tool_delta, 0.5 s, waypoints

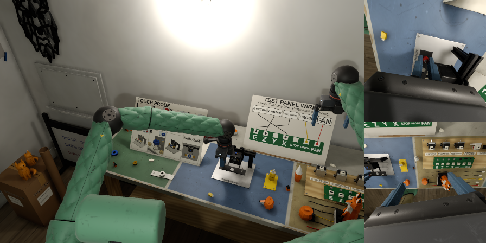R 563 713 910, 0 100 0, 98 0 -18, 110. L 152 986 979, 0 100 0, 40 0 91, 14. Base. Camera 1078, -3 60 80, 100 5 0

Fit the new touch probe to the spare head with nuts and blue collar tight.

R500500500 L500500512500500500513 B500500500
